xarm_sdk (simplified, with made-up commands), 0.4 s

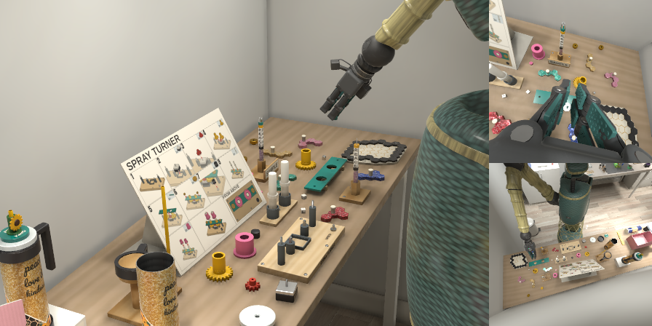R 760 -202 229, 53 23 -82, 40 -92 0, 13. Base. Camera -673 1050 926, 76 -50 -41, -56 -83 -3
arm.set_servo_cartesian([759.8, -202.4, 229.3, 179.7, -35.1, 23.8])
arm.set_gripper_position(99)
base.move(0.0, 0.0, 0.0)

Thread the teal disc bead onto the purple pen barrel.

arm.set_servo_cartesian([669.6, -176.5, 237.1, 180.0, -34.6, 30.8])
arm.set_gripper_position(3)
base.move(0.1, 0.0, 0.0)
